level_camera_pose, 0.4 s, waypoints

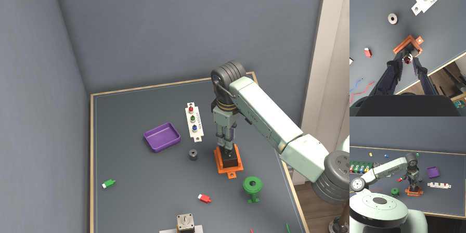R 71 1079 894, 0 100 0, 56 0 83, 25. Base. Camera 1190, -6 74 68, 100 8 0
R518770474500600500556500583025 B500500500

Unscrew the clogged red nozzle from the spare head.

R518770474500600500556500583000
